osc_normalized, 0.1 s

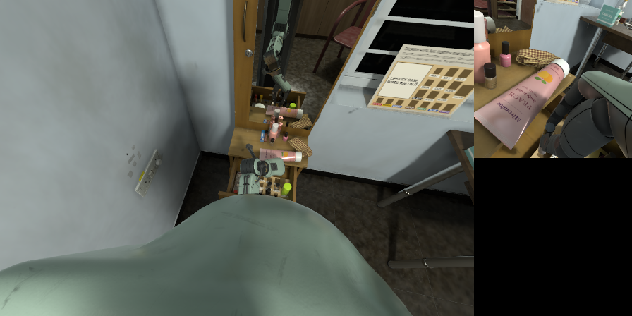R 576 -34 154, 32 11 -94, 37 -93 2, 3, tips 20 40 148, 22 70 150, 8 54 76, -13 52 68. Base. Camera 95 17 1005, 50 13 -86, 25 -97 0

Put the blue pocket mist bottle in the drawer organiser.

[-0.016, 0.040, -0.059, 0.012, -0.018, 0.011, 1.00, 0.000, 0.000, 0.000, 0.000, 0.000, 0.000, 0.000, 0.000, 0.000, 0.000, 0.000, 0.000, 0.000, 0.000, 0.000]
